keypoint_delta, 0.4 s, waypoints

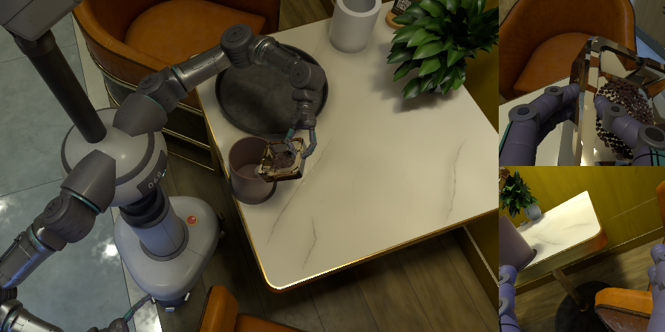R -218 995 120, 94 7 35, 30 38 -88, 83, tips 0 -50 96, 8 49 97, -8 49 97. L 107 849 453, -9 49 -87, -98 11 16, 7, tips 0 12 95, 8 -5 97, -8 -9 96. Camera 1855, -1 89 45, 100 1 0

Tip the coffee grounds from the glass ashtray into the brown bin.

R500500500 L479508519518477486502472488t500471476i500523484m500524485
